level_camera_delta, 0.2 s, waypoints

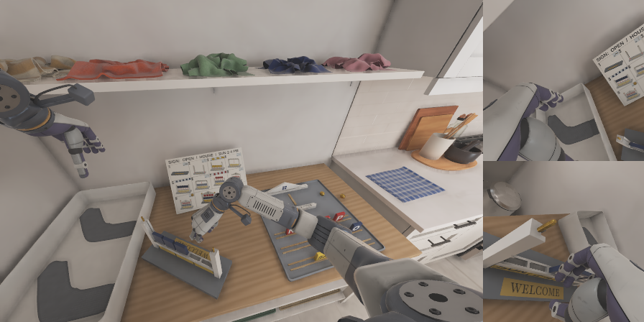R -137 569 338, -20 96 20, -73 -1 -68, 25, tips 15 27 124, 24 67 125, 6 66 125, -10 40 66, -22 39 59. L -386 235 342, 0 100 0, 37 0 -93, 96, tips 15 12 123, 21 -106 124, 4 -106 125, -13 -107 122, -28 -104 102. Base. Head -22 35. Camera 745, 0 57 82, 100 0 0

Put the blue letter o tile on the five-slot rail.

R565497517501534500501t500499500i500500500m500500500r500500500l500500500 L499500500500500500500 B500500500
